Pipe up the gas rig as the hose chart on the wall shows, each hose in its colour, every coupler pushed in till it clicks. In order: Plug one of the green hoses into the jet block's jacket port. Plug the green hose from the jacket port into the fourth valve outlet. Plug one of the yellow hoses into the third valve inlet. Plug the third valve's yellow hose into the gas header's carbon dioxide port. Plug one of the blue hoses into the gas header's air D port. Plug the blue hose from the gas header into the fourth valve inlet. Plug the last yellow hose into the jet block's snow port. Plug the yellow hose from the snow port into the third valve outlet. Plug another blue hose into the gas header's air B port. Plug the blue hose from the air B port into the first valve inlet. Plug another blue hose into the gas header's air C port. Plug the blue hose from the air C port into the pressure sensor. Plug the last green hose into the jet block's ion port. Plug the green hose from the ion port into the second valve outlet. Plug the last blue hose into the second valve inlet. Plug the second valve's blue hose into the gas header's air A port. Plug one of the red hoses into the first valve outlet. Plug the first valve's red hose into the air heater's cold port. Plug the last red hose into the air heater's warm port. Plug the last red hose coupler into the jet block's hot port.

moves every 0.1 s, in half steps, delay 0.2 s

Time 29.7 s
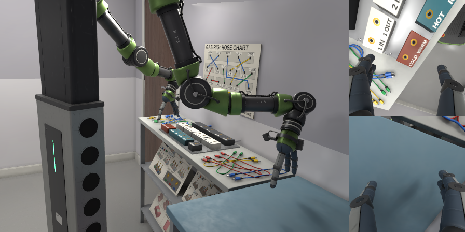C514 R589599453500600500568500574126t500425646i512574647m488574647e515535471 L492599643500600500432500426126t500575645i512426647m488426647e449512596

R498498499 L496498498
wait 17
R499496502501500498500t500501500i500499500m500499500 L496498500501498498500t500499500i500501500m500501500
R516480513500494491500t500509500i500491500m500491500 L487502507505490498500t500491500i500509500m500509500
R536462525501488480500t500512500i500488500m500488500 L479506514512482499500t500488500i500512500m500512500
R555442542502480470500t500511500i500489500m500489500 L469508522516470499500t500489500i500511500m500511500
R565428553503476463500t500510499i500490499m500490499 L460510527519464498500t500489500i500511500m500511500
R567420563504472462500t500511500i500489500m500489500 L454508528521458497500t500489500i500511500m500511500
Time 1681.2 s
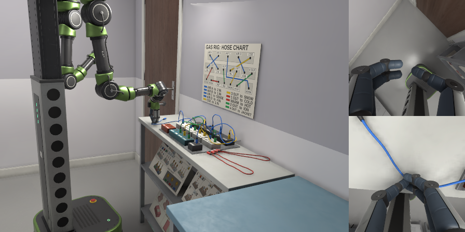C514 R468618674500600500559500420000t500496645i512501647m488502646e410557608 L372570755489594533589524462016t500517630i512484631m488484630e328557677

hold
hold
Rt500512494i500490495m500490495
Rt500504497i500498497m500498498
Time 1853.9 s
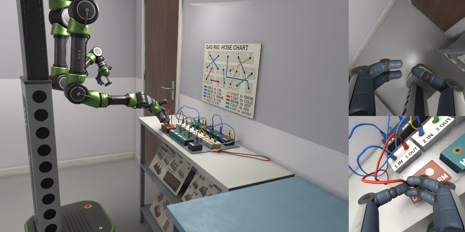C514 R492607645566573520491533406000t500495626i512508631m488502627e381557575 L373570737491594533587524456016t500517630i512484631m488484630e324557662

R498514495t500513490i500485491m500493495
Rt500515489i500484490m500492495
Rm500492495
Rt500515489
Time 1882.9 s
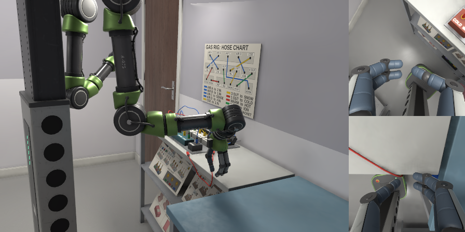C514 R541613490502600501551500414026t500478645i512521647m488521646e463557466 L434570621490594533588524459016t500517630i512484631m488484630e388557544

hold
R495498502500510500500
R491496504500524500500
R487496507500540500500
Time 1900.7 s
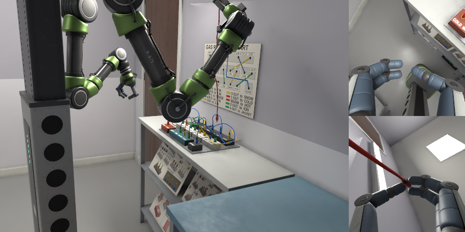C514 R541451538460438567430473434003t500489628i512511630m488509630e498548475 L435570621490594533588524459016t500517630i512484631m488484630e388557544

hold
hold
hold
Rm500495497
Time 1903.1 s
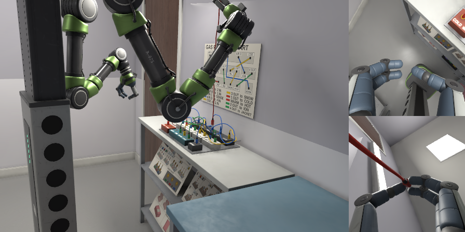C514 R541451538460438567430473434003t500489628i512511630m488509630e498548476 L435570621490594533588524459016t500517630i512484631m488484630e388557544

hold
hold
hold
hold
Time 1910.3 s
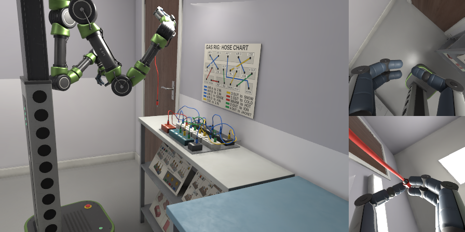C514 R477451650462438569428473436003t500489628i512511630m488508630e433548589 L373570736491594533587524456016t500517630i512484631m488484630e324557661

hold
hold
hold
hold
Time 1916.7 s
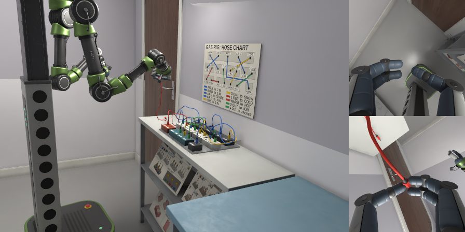C514 R476550668477555580405469493003t500490629i512511631m488508629e406556588 L373570736491594533587524456016t500517630i512484631m488484630e324557661

R496526482479504496500
Rt500505498i500493496m500496497
hold
hold
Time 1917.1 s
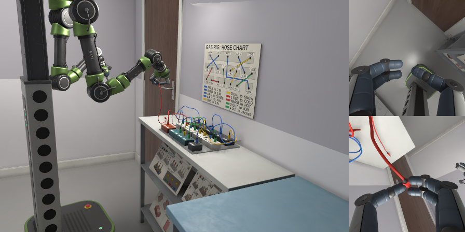C514 R475555665481566572404472500003t500489629i512511631m488508629e404557588 L373570737491594533587524456016t500517630i512484631m488484630e324557661

hold
R497484496506506505500
R499470493512514515500
R501464489522524527500
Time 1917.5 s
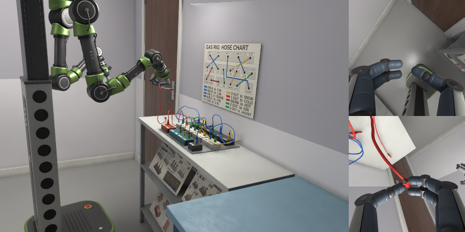C514 R475556664481567572404472500003t500489629i512511631m488508629e404557588 L373570737491594533587524456016t500517630i512484631m488484630e324557661

R502468487529532535500
R501478485534536540500
R501486485533538541500
R499492484532538543500
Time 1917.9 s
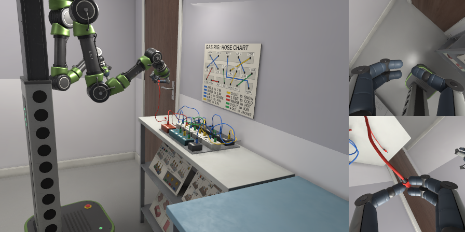C514 R476550663482555582410457509003t500489629i512511631m488508629e404557587 L373570737491594533587524456016t500517630i512484631m488484630e324557661

R500494487532540543500
R498498486533540546500
R500498487534540544500
R500502487531538545500
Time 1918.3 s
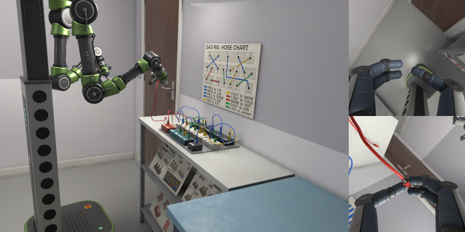C514 R476549661491535593426435517003t500489629i512511631m488508629e398557584 L373570736491594533587524456016t500517630i512484631m488484630e324557661

R498502486531538545500
R497502487531538545500
R497504487531540545500
R497506487530540547500
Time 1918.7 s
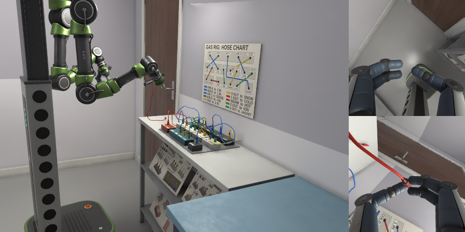C514 R477548660506517598450415518003t500489629i512511631m488508629e391558581 L373570736491594533587524456016t500517630i512484631m488484630e324557661

R500506487530538547500
R498508486530538547500
R498510486528538546500t500506497m500497498
R498510486527538548500
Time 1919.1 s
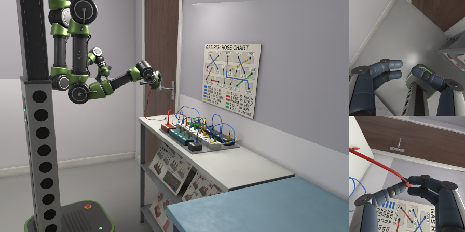C514 R478549657528503596481402509003t500489629i512511631m488508629e382557577 L373570737491594533587524456016t500517630i512484631m488484630e324557662

R499512484527538548500
R500514482527538548500
R500516482527538548500
R500518482526538549500
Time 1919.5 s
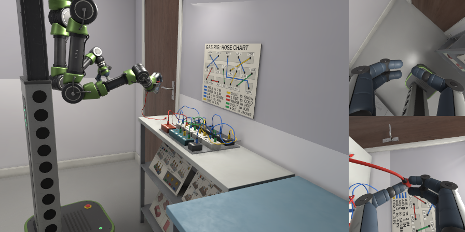C514 R478551655548499588508400494003t500489629i512511631m488508630e375556574 L373570737491594533587524456016t500517630i512484631m488484630e324557662

R500518482526536549500
R499520479526536549500
R502522479526536549500
R503526477526538549500
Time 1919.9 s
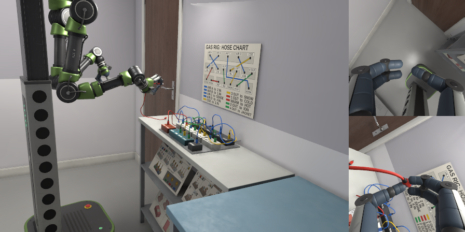C514 R479554652563502577529407478003t500489629i512511631m488508630e372555572 L373570737491594533587524456016t500517630i512484631m488484630e324557662

R504530475526538549500
R503534472526536549500
R504536471526536551500
R505540469526536551500
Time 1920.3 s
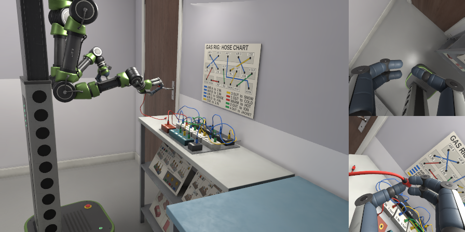C514 R480559648577511563547423457003t500489629i512511631m488508630e369554570 L373570737491594533587524456016t500517630i512484631m488484630e324557662

R507542468525536553500
R508546466523534552500
R509548464522534554500
R509552464521532556500
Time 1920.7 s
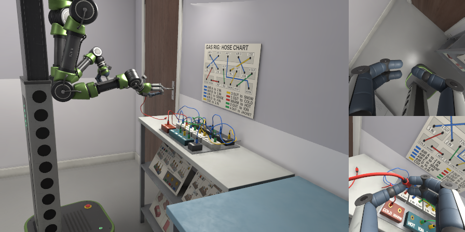C514 R481567642583529548556449435003t500489629i512511631m488508630e367554570 L373570736491594533587524456016t500517630i512484631m488484630e324557662

R509556464520532557500
R509558464518530556500
R512562463518530556500
R514566464519532555500
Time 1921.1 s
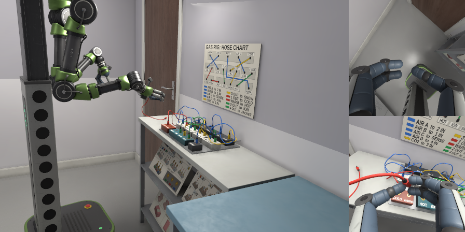C514 R483576636578550538555475420003t500489629i512511631m488508630e368554573 L373570737491594533587524456016t500517630i512484631m488484630e324557662

R515572467522534554500
R515584470524536550500
R515590474525536544500
R514586482520534531500
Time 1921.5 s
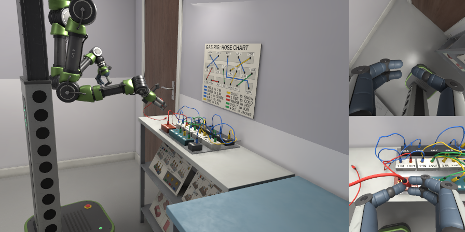C514 R485587631567567532545498410003t500489629i512511631m488508630e372555575 L373570737491594533587524456016t500517630i512484631m488484630e324557662

R510570489515528519500
R505544494t500506496i500492495m500497498
R502520496505508503500
hold
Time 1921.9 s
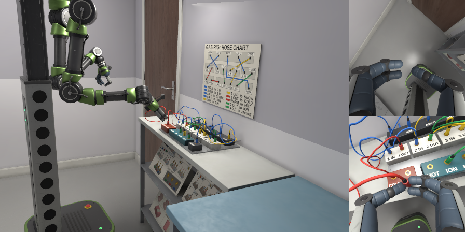C514 R487601629560575528526515405003t500489629i512511631m488508630e374556577 L373570736491594533587524456016t500517630i512484631m488484630e324557662

R498500499
Rt500505497
hold
hold
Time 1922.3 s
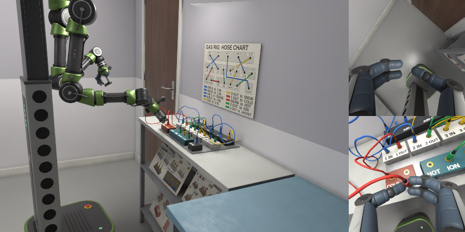C514 R487602628560575528524516404003t500490628i512511630m488508630e374556577 L373570737491594533587524456016t500517630i512484631m488484630e324557662

hold
hold
R512502504501498498500
R522506509499496497500
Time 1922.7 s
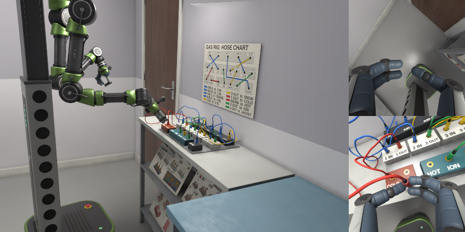C514 R487602628560575528525516404003t500490628i512511630m488508630e374556577 L373570737491594533587524456016t500517630i512484631m488484630e324557662

R533508515500492496500
R535512515500490496500
R535514515502488496500
R531516514502488496500
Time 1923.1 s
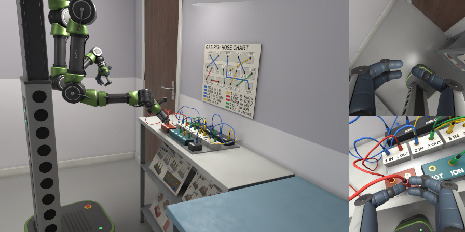C514 R492603631561573530528516405003t500490628i512511630m488508630e379557578 L373570737491594533587524456016t500517630i512484631m488484630e324557662

R526516511503488495500
R518516509501488494500
R509516505500490496500
R505512503
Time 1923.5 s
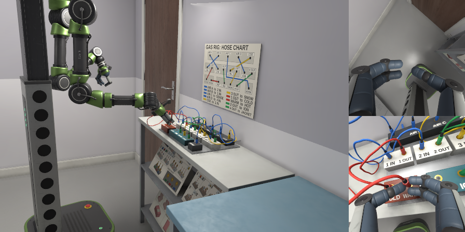C514 R496606633560572535534516407003t500490628i512511630m488508630e384557579 L373570737491594533587524456016t500517630i512484631m488484630e324557662

R501510503
R499510502
R497508501498500504500
R496508498495500506500
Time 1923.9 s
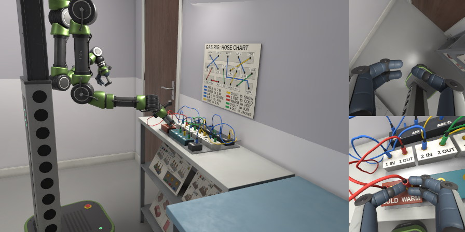C514 R497609634560571537538515409003t500490628i512511630m488508630e387558580 L373570736491594533587524456016t500517630i512484631m488484630e324557661

R496506495491500509500
R496504495490500511500
R496502495492500507500
Rt500507497i500491495
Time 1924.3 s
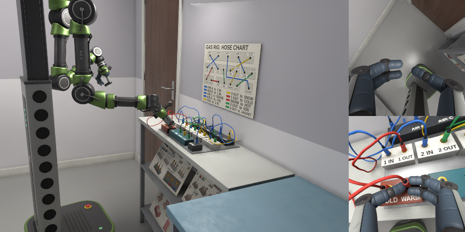C514 R497610633557575534537513408002t500490628i512511630m488507630e388558580 L373570737491594533587524456016t500517630i512484631m488484630e324557661

Rt500508496i500490494m500497498
Ri500489494m500496498
hold
hold
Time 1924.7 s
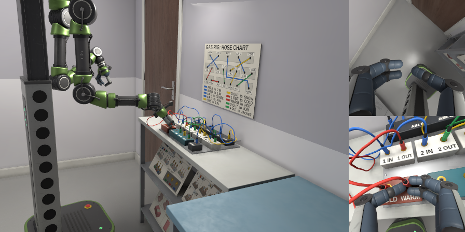C514 R497610633556576532537512408002t500490628i512511630m488507630e389558580 L373570737491594533587524456016t500517630i512484631m488484630e324557661

R497502496494500508500
R497502496486500513500
R497504496
R498506495
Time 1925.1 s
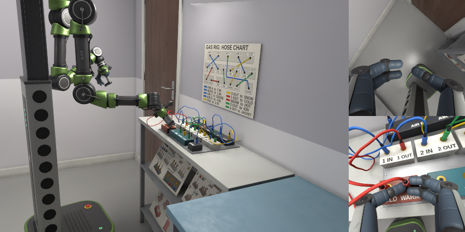C514 R497610633554579530537510408002t500490628i512511630m488506630e390558580 L373570737491594533587524456016t500517630i512484631m488484630e324557661

R497504496m500498498
R496504495499500502500
R495504497
R496504500
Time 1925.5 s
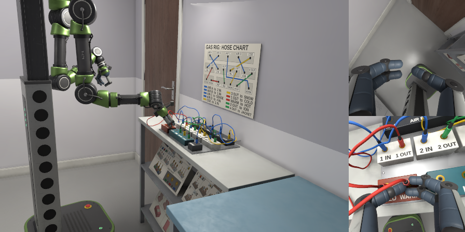C514 R497610633552581528536509407000t500490628i512511631m488503627e391558581 L373570737491594533587524456016t500517630i512484631m488484630e324557661

R499504502
hold
hold
R497502496
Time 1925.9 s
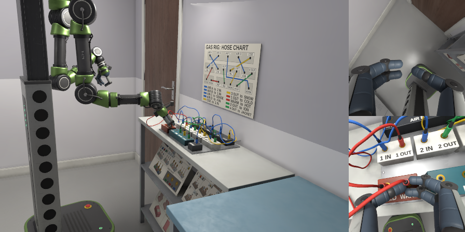C514 R497610633551581528536509407000t500490628i512511631m488503627e391558581 L373570736491594533587524456016t500517630i512484631m488484630e324557661

hold
hold
hold
R498506499
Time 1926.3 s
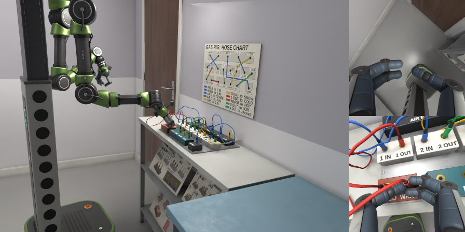C514 R497610633551581528536509407000t500490628i512511631m488503627e391558581 L373570737491594533587524456016t500517630i512484631m488484630e324557661

R498508499t500512492i500484489m500496497
Rt500517487i500480486m500491494
hold
Rt500517488i500479485m500493496
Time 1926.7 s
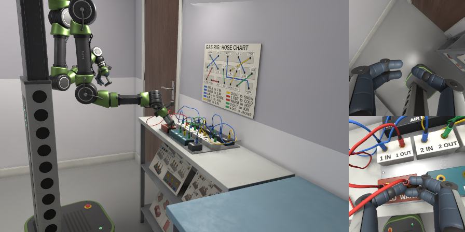C514 R497611633551581528536509407000t500491627i512512630m488501625e391558581 L373570737491594533587524456016t500517630i512484631m488484630e324557662

Rt500517489i500478485
hold
hold
R496508495
R495510497
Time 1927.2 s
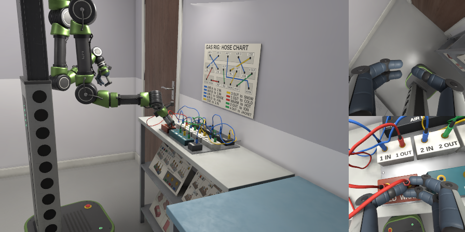C514 R497611633551581528536509407000t500492627i512512631m488499625e391558581 L373570737491594533587524456016t500517630i512484631m488484630e324557661

R495512497
R496508498
hold
Rt500516489i500477483
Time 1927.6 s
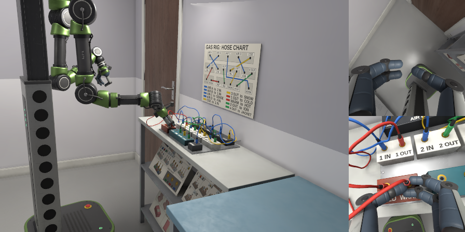C514 R497611633552581528536509407000t500492627i512512631m488499625e391558581 L373570737491594533587524456016t500517630i512484631m488484630e324557661

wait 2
R496508498
R496510498
hold
R495510497
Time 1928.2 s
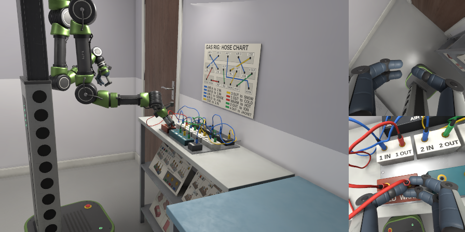C514 R497611633552581528536509407000t500492627i512512631m488499625e391558581 L373570737491594533587524456016t500517630i512484631m488484630e324557662

hold
hold
R495510497
R493510496t500516490
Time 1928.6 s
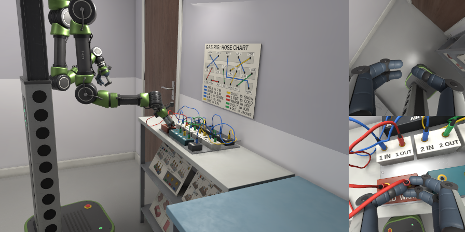C514 R497612633552581528536509407000t500492627i512512631m488499625e391558581 L373570737491594533587524456016t500517630i512484631m488484630e324557661

hold
R497510496
R498510499
R497510501
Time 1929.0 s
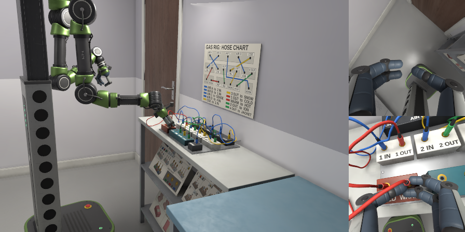C514 R497612633552581528536508407000t500492627i512512631m488499625e391558581 L373570737491594533587524456016t500517630i512484631m488484630e324557661

R495510502
R493510501
R492508498t500515491i500477482
R493508496
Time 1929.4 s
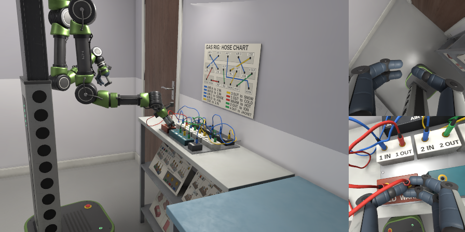C514 R497612633552581528536508407000t500492627i512512631m488499625e391558581 L373570736491594533587524456016t500517630i512484631m488484630e324557661

hold
hold
R497504496t500512494i500481487m500496497
R499500497t500504498i500493496m500498499
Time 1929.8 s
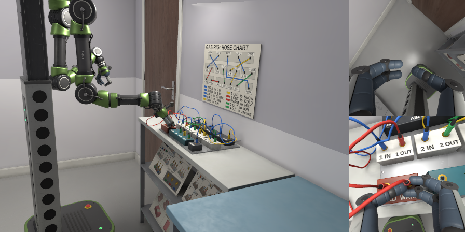C514 R497612633552581528536508407000t500492627i512512631m488499625e391558581 L373570737491594533587524456016t500517630i512484631m488484630e324557662

R499498497t500499500i500501500m500501500
R499498497t500498500i500502500m500502500
R499498497t500497500i500503500m500504500
R497496496t500496500i500504500m500505500
R493496492501500498500t500494501i500504500m500511503
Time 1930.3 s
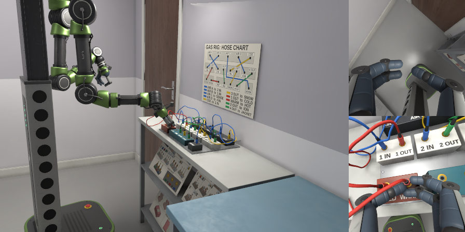C514 R497612633551581528536509407000t500490627i512514631m488500626e391558581 L373570737491594533587524456016t500517630i512484631m488484630e324557662

R488494487504500497500t500493502i500501500m500511504
R485490486505500494500t500495502i500499500m500510504
R485486486508500493500t500499501
R487478486508500493500
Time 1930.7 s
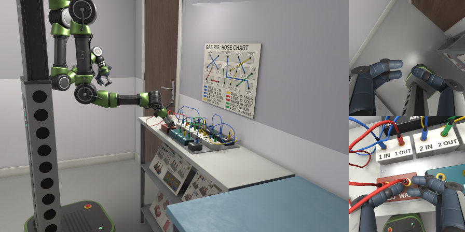C514 R496611632552581528536509407011t500485628i512517631m488509628e390558580 L373570737491594533587524456016t500517630i512484631m488484630e324557662

R491474491509500491500m500502501
R496478495
R498486499505500494500
hold
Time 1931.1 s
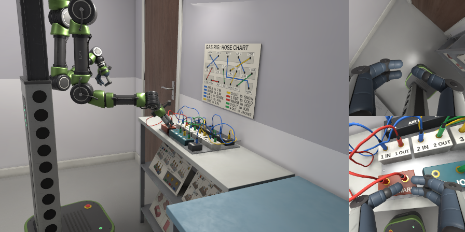C514 R494608630555577532537512408015t500483629i512516631m488515630e385557580 L373570736491594533587524456016t500517630i512484631m488484630e324557662

hold
hold
R508500511502500496500i500499499
R517502520503500495500
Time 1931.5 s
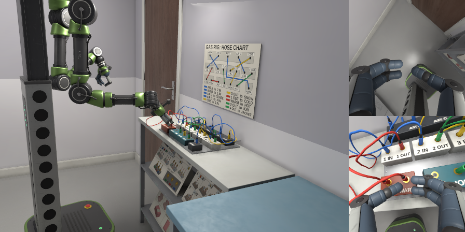C514 R494606630557576533537513408015t500484629i512516631m488515630e385557579 L373570737491594533587524456016t500517630i512484631m488484630e324557662

R519502521503500495500
R512500513
hold
hold
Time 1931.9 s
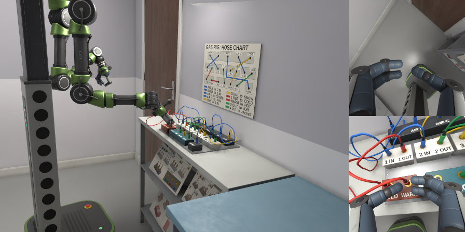C514 R496607633558574534537513408014t500484629i512515630m488515630e387558580 L373570736491594533587524456016t500517630i512484631m488484630e324557662

hold
Rt500504500i500496500m500496500
Rm500495500
Rt500504500i500496500
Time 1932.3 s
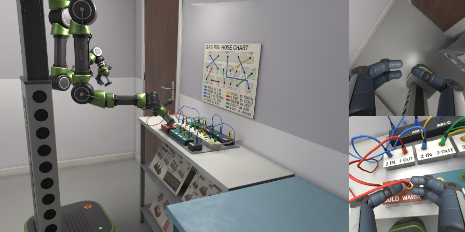C514 R497607633558574534537513408014t500484629i512515630m488515630e387558580 L373570736491594533587524456016t500517630i512484631m488484630e324557661

Rt500504500i500496500m500495500
Rt500504500i500496500m500495500
Rt500504500i500496500m500495500
Rt500504500i500496500m500495500
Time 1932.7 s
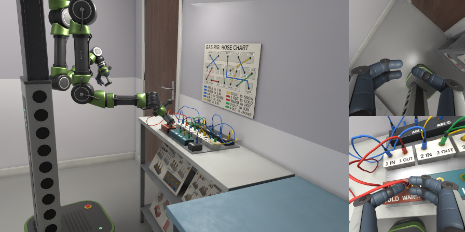C514 R497607633558574534537513408005t500488629i512511630m488510630e387558580 L373570737491594533587524456016t500517630i512484631m488484630e324557662

Rt500500501i500496500m500495500
Rt500499500i500501500m500495500
Rt500501500i500499500m500500499
Rt500509494i500494496m500496496
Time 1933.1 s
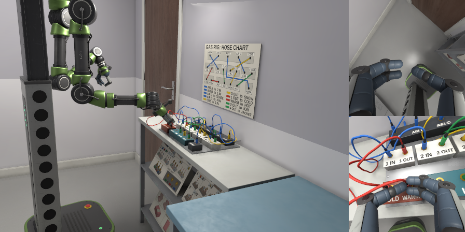C514 R497607633559574534537513408000t500491630i512508631m488505631e387558580 L373570737491594533587524456016t500517630i512484631m488484630e324557662

Rt500516489i500488493m500491493
Rt500516488i500487492m500490493
Rt500511492i500490494m500494497
Rt500510494i500489494
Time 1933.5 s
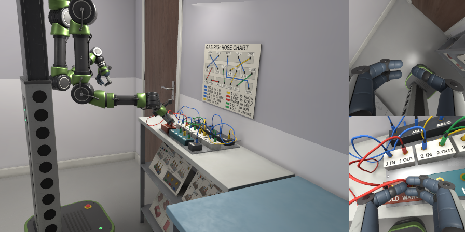C514 R497607633558574534537513408000t500493628i512508631m488501628e387558580 L373570737491594533587524456016t500517630i512484631m488484630e324557662

Rt500510493i500489493
Rt500511493i500488493m500495497
R499506497t500511492
R499510497t500512492i500487492m500494496
R499514497
R500516496500500500500t500513491m500493496
